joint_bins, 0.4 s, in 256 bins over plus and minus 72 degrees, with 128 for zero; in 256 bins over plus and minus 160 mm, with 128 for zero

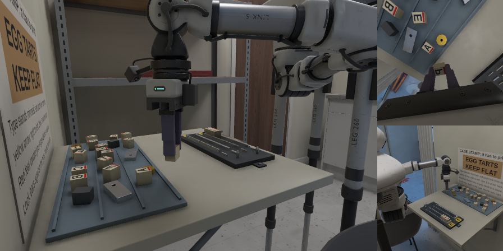R joints -64 102 85 93 78 94 12, 757 150 76, 1 0 -100, -67 -74 -1, 25. Torso joints 588. Base. Camera 913 515 194, -45 -87 -20, -88 47 -2

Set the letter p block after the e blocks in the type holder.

119 127 119 165 124 129 130 35 128 128 128 128
